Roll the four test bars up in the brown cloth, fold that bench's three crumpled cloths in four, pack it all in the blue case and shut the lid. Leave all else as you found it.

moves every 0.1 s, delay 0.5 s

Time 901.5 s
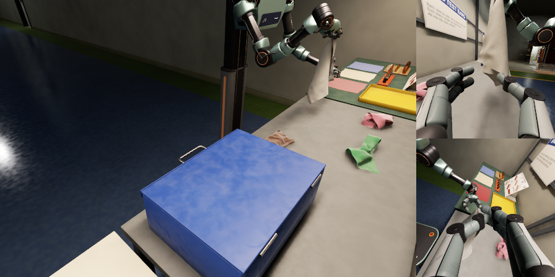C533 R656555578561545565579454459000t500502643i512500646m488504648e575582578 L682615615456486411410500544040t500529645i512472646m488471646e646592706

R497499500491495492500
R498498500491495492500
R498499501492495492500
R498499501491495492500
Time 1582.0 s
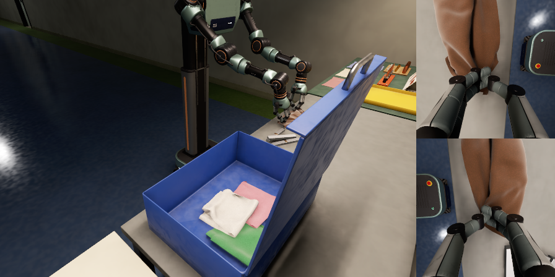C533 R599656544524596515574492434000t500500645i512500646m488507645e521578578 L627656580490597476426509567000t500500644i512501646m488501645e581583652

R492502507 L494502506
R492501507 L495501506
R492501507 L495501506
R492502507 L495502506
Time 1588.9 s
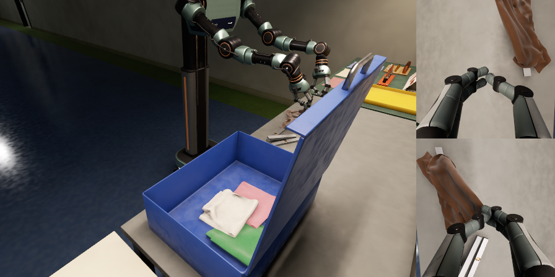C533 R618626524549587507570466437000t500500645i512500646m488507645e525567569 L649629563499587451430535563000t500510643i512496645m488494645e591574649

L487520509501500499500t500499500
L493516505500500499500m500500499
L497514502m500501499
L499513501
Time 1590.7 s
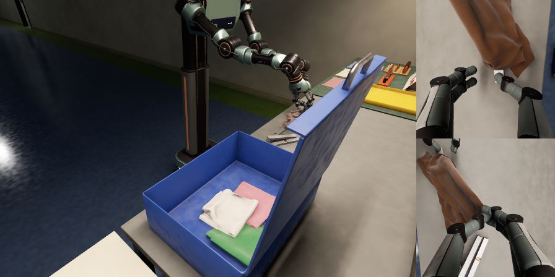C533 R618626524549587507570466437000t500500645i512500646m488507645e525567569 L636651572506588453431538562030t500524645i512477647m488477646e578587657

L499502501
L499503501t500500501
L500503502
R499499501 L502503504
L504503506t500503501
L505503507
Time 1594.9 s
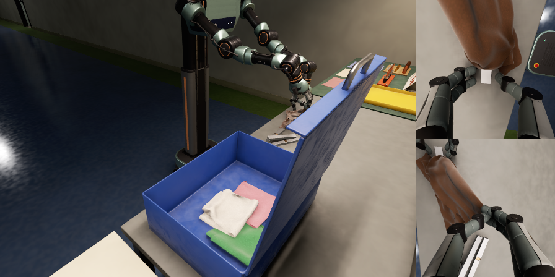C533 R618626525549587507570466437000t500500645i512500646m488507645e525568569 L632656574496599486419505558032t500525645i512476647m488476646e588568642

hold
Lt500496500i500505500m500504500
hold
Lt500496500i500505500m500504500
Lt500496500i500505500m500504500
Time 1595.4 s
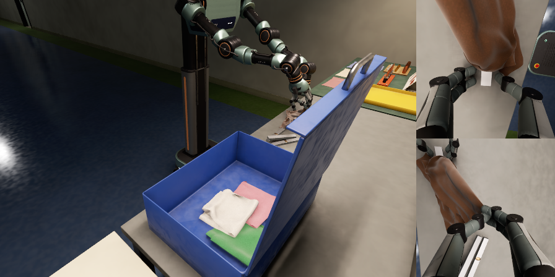C533 R618626525549587506570466437000t500500645i512500646m488507645e525568569 L632657574496599486419505558032t500525645i512476647m488476646e589567641

Lt500496500i500505500m500504500
Lt500496500i500505500m500504500
Lt500496500i500506500m500504500
Lt500501500i500501499m500504500
Li500500499m500505500
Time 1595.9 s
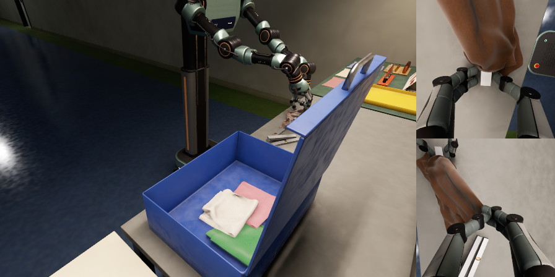C533 R618626525549587506570466437000t500500645i512500646m488507645e525568569 L632657574496599486419505558023t500521645i512481647m488480646e589567641

Lt500494498i500506498m500504499
Lt500484494i500514495m500510495
Lt500474489i500520492m500517492
Lt500473487i500522491m500519491
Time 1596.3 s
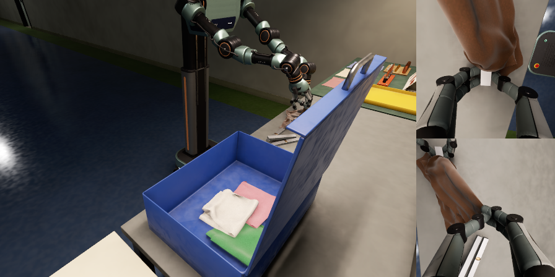C533 R618626525549587506570466437000t500500645i512500646m488507645e525567569 L632657574496599486419505558018t500519646i512484647m488484647e589567641

Li500521491m500518492
hold
hold
hold
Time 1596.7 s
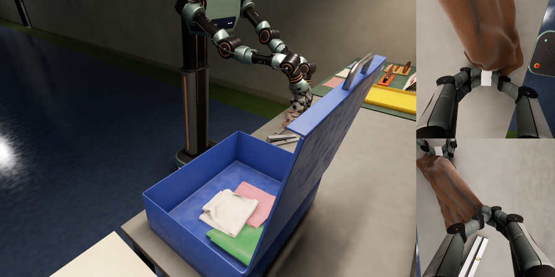C533 R618626525549587506570466437000t500500645i512500646m488507645e525568569 L632657574496599486419505558015t500518645i512486646m488486646e589567641

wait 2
L500497504
L501496506
L502496508
L502496508
L502496508
L503497507
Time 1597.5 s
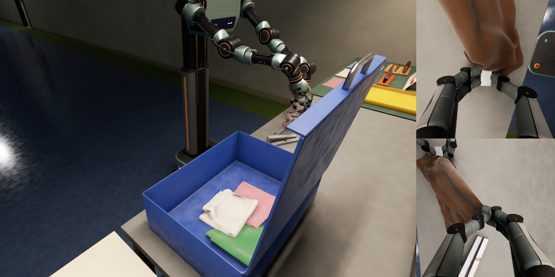C533 R618626525549587507570466437000t500500645i512500646m488507645e525568569 L632657574496599486419505558014t500517645i512486646m488486646e589567641

L503498508
L504497508
L503497508
L504497508
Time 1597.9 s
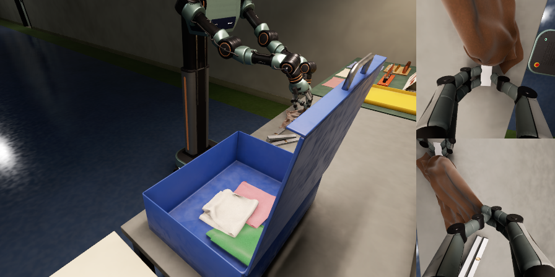C533 R618626525549587507570466437000t500500645i512500646m488507645e525568569 L633656577496599486419505558014t500517645i512486647m488486646e588571644

L504497508
L504497508
L503498508
L503498508
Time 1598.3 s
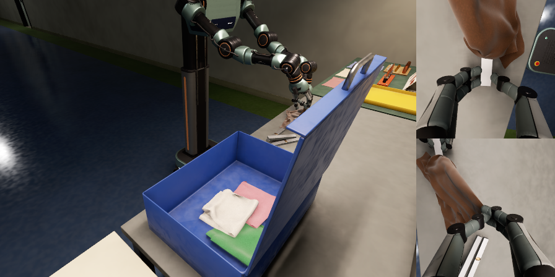C533 R618626524549587507570466437000t500500645i512500646m488507645e525568569 L636656579496599486419505558014t500517645i512486647m488486646e588573646

L503497507
L504497507
hold
hold
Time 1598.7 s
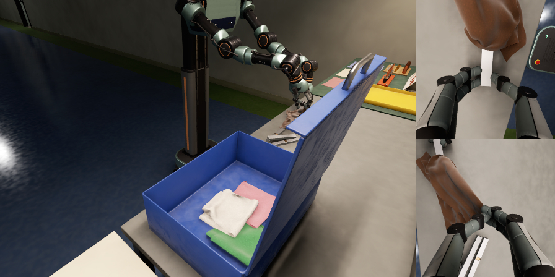C533 R618626525549587507570466437000t500500645i512500646m488507645e525568569 L638656582496599486419505558014t500517645i512486647m488486646e588574648

hold
hold
hold
L498498502
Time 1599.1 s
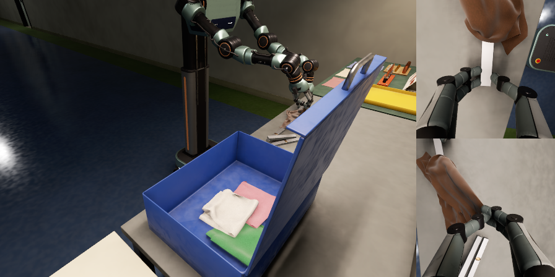C533 R618626525549587507570466437000t500500645i512500646m488507645e525568569 L639656584496599486419505558014t500517645i512486647m488486646e589575649

hold
L498498502
L498497502
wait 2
L502498505
L506498510
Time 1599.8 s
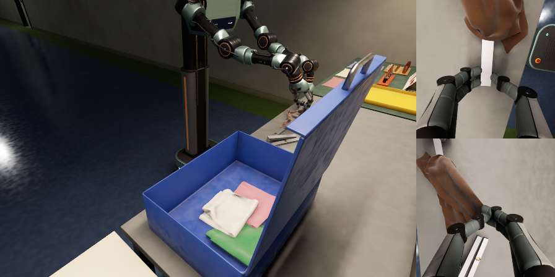C533 R618626525549587506570466437000t500500645i512500646m488507645e525568569 L639656584496599486419505558014t500517645i512486647m488486646e589576649

L508498513
L507497512
L507497512
L507498511
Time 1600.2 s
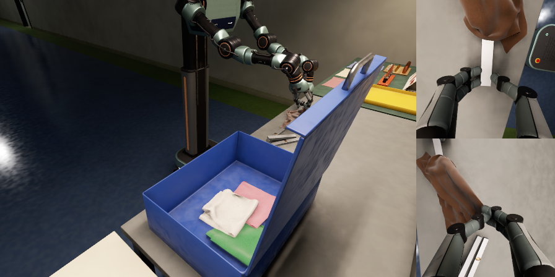C533 R618626525549587506570466437000t500500645i512500646m488507645e525568569 L639656585496599486419505558014t500517645i512485647m488486646e589576650

L506498511
L507497511
L507498512
L507498512
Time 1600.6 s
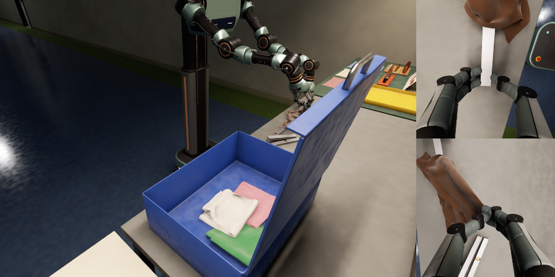C533 R618626525549587506570466437000t500500645i512500646m488507645e525568569 L643655589496599486419505558014t500517645i512486647m488486646e590578653

L506498512
L507497511
L508497512
L510497514
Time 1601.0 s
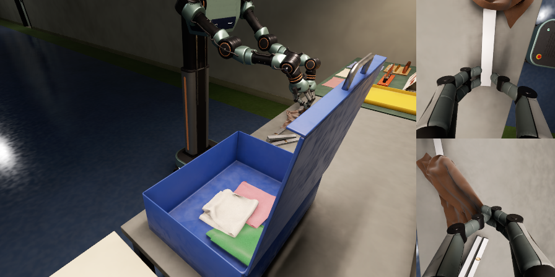C533 R618626525549587506570466437000t500500645i512500646m488507645e525568569 L646655593496599486419505558014t500517645i512486647m488486646e592578655

L513498518500501500500
L515498521
L516498523500502500500
L516497522
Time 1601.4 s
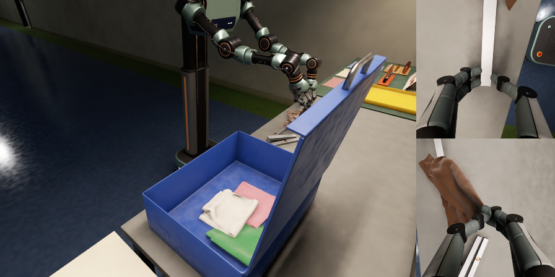C533 R618626525549587506570466437000t500500645i512500646m488507645e525568569 L650655598496599486419505558014t500517645i512485647m488486646e593579658

L516497522
L516497521499501500500
L512499517
L509499513500501500500
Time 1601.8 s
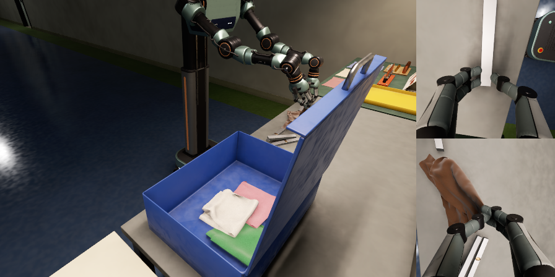C533 R618626525549587506570466437000t500500645i512500646m488507645e525568569 L656655605496599486420505559014t500517645i512485647m488486646e597579662

L506499509
L505499508
L504500507
L503500507
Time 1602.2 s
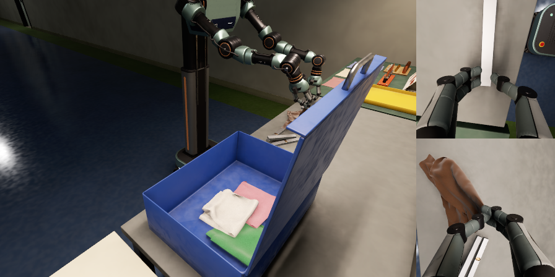C533 R618626525549587506570466437000t500500645i512500646m488507645e525568569 L663655614495599485421505561014t500517645i512485647m488486646e602577666

hold
L499498502
L499497501500500499500
hold
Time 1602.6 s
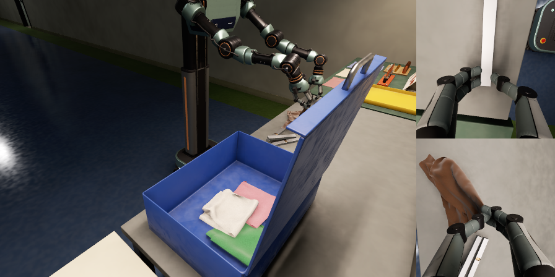C533 R618626525549587506570466437000t500500645i512500646m488507645e525568569 L666656617495599486421505561014t500517645i512485647m488486646e604574667

hold
L498498501t500481491i500517493m500514494
Lt500493497i500506498m500505498
Lt500501500i500499500m500499500
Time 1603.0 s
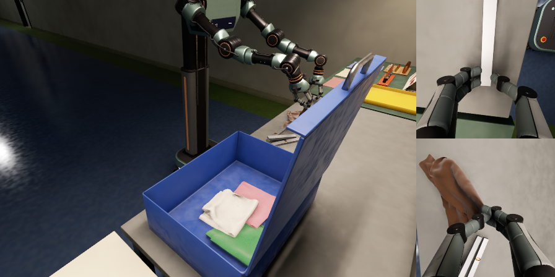C533 R618626525549587506570466437000t500500645i512500646m488507645e525568569 L667657619495599486421505561014t500517645i512486647m488486646e605574667

L498497500t500502500i500498500m500498500
Lt500503500i500497500m500497500
Lt500503500i500496500m500496500
Lt500505500i500493500m500494500
Lt500503500i500495500
hold
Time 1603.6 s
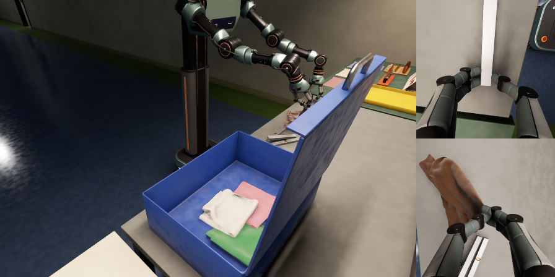C533 R618626525549587506570466437000t500500645i512500646m488507645e525568569 L668656619496599486421505561018t500519645i512484647m488484646e605574667

hold
hold
L497497501
L497495501
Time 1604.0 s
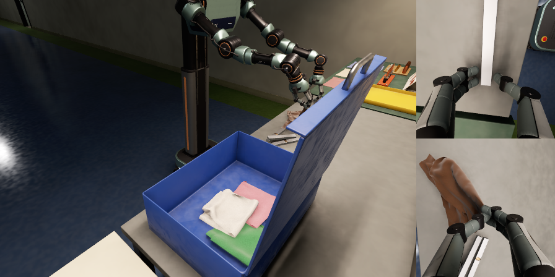C533 R618626525549587506570466437000t500500645i512500646m488507645e525568569 L667656619496599486421505561028t500524645i512478647m488479646e605574667

L497492501
L497489501
L497487499
L496485497499500500500
L492484491496501501500
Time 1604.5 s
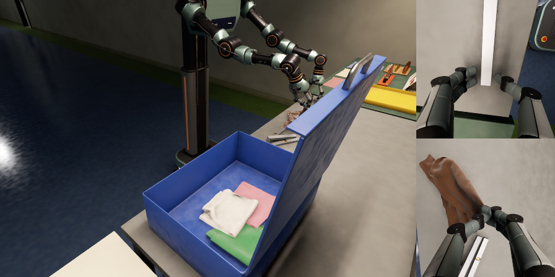C533 R618626525549587506570466437000t500500645i512500646m488507645e525568569 L667656619496599486421505561029t500524645i512477647m488477646e605574667

L488483486494502501500
L485481481493503502500
L483482479492503502500
L483481477491503502500
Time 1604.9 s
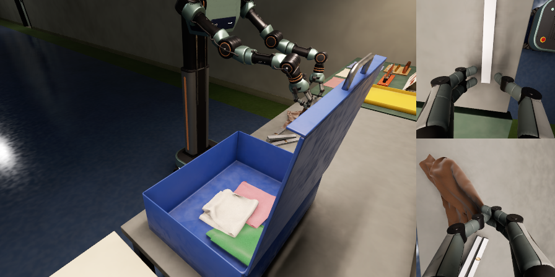C533 R618626525549587506570466437000t500500645i512500646m488507645e525568569 L667651618496599485421506561029t500524645i512477647m488477646e603577669

L483482478491503502500
L484482478491503501500
L483482478491503501500
L482481477491503502500
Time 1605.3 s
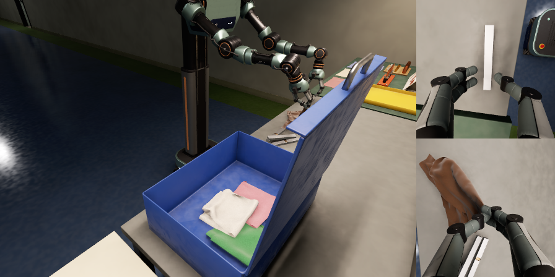C533 R618626525549587506570466437000t500500645i512500646m488507645e525568569 L661644610493597476423510563029t500524645i512477647m488477646e600580670

L484482479491503502500
L490488487
L496495495498501501500
L499499500
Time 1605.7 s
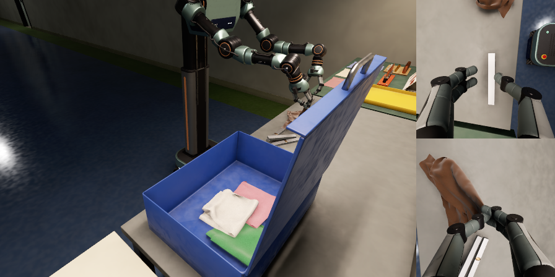C533 R618626525549587506570466437000t500500645i512500646m488507645e525567569 L655637600490593464426517565029t500524645i512477647m488477646e596583669

hold
hold
hold
hold
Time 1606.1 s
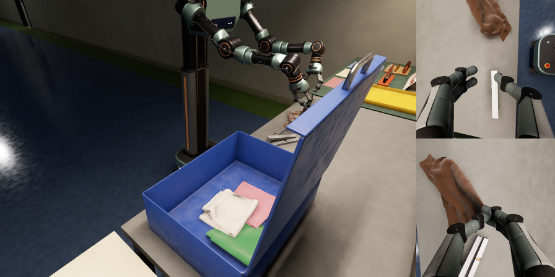C533 R618626525549587506570466437000t500500645i512500646m488507645e525567569 L650632594487589457427521565029t500524645i512477647m488477646e595583668

L499499500
hold
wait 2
R497490505501499499500 L496495500497499503500
R495481509501499498500 L493491500494498506500
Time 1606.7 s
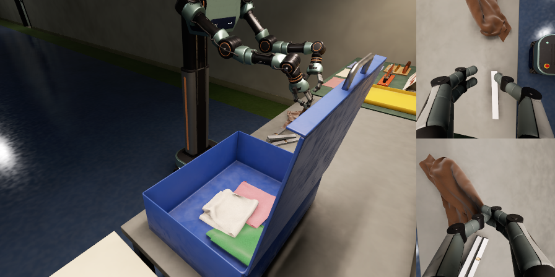C533 R618626525549587506570466437000t500500645i512500646m488507645e525568569 L651632594487589457427521565029t500524645i512477647m488477646e595583668

R494477511502499498500 L492490502492497508500
R495478511502499498500 L492490502492497508500
R496478510502499497500 L492490501492497508500
R495480510502499497500 L491490500492498508500
R495479509502498497500 L491491499493498507500
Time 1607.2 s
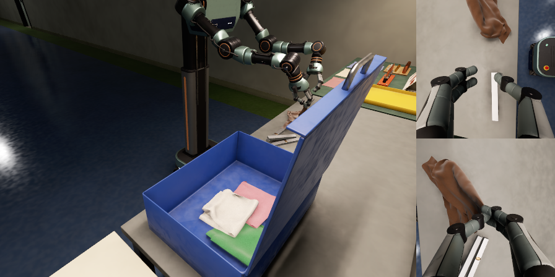C533 R617623526550586508570465437000t500500645i512500646m488507645e524570570 L650631593484587453425520564029t500524645i512477647m488477646e595584669

R494479510502498498500 L490492499493498507500
R493478510502499498500 L490492498493498507500
R492479510502499497500 L489492497494498506500
R492479510502499497500 L488492497494498506500
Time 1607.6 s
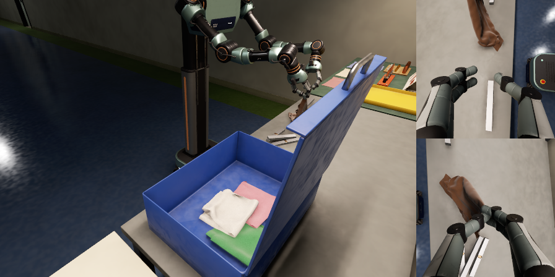C533 R616614530553584511569464437000t500500645i512500646m488507645e522574573 L646627593476579443421518558029t500524645i512477647m488477646e596585674

R492479509502498497500 L488493496495498506500
R492479509 L488493496495498506500
R493479509501499498500 L488493496494498506500
R493479510502499497500 L488493496494498506500
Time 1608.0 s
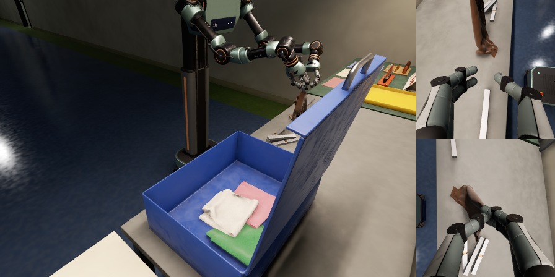C533 R614605534556582514569463438000t500500645i512500646m488507645e520577575 L643623592471570435417516554029t500524645i512477647m488477646e595587677

R492480510502498497500 L489493497495498505500
R492480509502498497500 L487494496495498505500
R492479508502499497500 L487493495494498506500
R492478506502499497500 L486493494494499506500
